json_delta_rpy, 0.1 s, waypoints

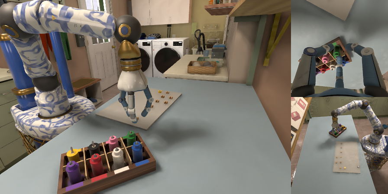R 573 30 110, 2 0 -100, 100 -1 2, 36, tips 0 -26 146, 23 13 147, -22 13 147. Base. Camera 876 -316 365, -55 74 -39, 81 58 -5

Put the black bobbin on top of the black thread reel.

{"arm": {"position": {"x": -49.4, "y": 63.4, "z": -4.3}, "rotation": {"roll": 0.0, "pitch": 0.3, "yaw": 17.3}, "grip": 0.26, "thumb": {"thumb_x": 0.0, "thumb_y": -0.1, "thumb_z": 0.0}, "index": {"index_x": -0.2, "index_y": -0.3, "index_z": 0.0}, "middle": {"middle_x": -0.1, "middle_y": 0.2, "middle_z": 0.0}}, "base": {"forward": -0.4, "left": -0.1, "turn_left": 0.0}}
